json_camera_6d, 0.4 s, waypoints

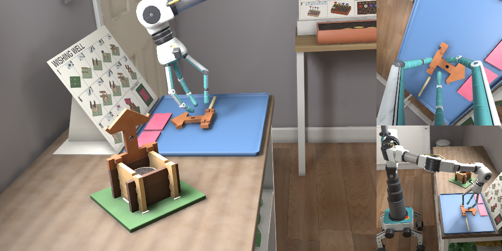R 26 -62 1499, 44 85 28, -87 33 36, 42, tips 0 -28 199, 24 14 200, -23 14 200. Base. Camera 1383, -10 -92 -38
{"arm": {"position": [0.026, -0.062, 1.499], "rotation": [-0.215, 0.401, -0.890, -0.871, 0.334, 0.361], "gripper": 0.042, "thumb": [0.000, -0.028, 0.199], "index": [0.024, 0.014, 0.200], "middle": [-0.023, 0.014, 0.200]}, "base": [0.000, 0.000, 0.000]}

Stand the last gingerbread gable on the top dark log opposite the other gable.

{"arm": {"position": [0.032, -0.028, 1.521], "rotation": [-0.202, 0.397, -0.895, -0.865, 0.357, 0.354], "gripper": 0.043, "thumb": [0.000, -0.028, 0.199], "index": [0.024, 0.013, 0.200], "middle": [-0.023, 0.013, 0.200]}, "base": [0.000, 0.000, 0.000]}
